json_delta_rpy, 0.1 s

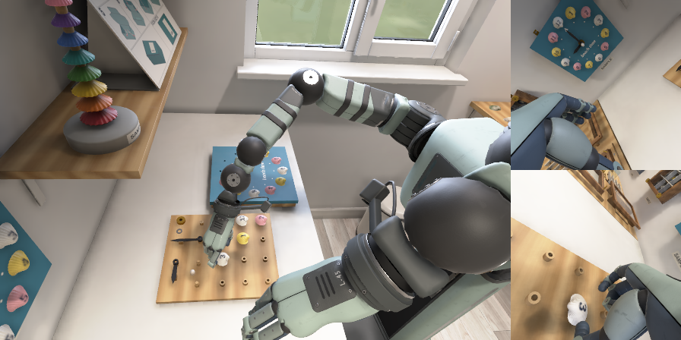R 586 -73 43, 0 0 -100, 57 82 0, 30, tips 13 10 91, 13 68 91, 5 36 63, -8 34 56. L 527 195 334, 0 0 -100, -100 0 0, 81, tips 13 10 103, 18 -89 104, 3 -89 105, -11 -90 102. Base. Camera 615 303 672, -19 -72 -67, -98 19 7

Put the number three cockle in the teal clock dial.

{"right": {"position": {"x": -0.5, "y": 0.2, "z": -5.4}}}
